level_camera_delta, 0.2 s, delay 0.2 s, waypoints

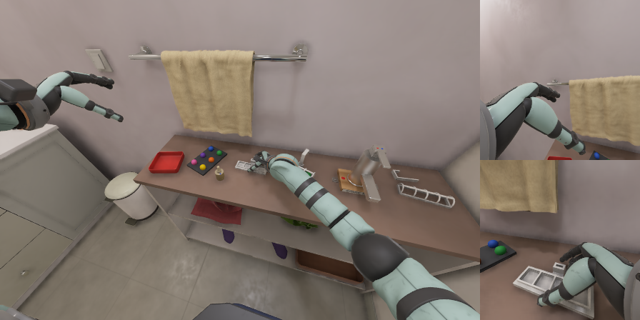R 27 497 478, -66 71 25, 35 -1 94, 49, tips 13 -2 105, 13 81 106, 5 37 63. L -279 135 333, 52 62 59, 41 43 -81, 81, tips 13 10 103, 18 -89 104, 3 -89 105. Base. Camera 520, -4 71 71, 100 6 0

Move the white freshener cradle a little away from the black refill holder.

R500506500500500500501t500499499i500500499m500500500 L501500500500500500500 B500500500
